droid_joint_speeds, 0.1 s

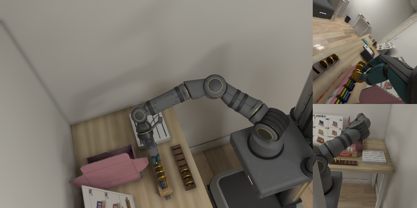R joints -123 -69 -110 67 -19 80 -93, 519 -73 969, 0 11 -99, 1 99 11, 0, tips 13 34 103, 18 46 105, 1 45 104. Torso joints 572. Base. Camera 544 518 2195, -7 -57 -82, -95 29 -12

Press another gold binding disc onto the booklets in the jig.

[-0.39, -0.29, -0.03, -0.67, -0.11, 0.65, -0.49, 1.00, 0.000, 0.000, 0.000, 0.000, 0.000, 0.000, 0.000, 0.000, 0.000, 0.000, 0.000, 0.000, 0.00]
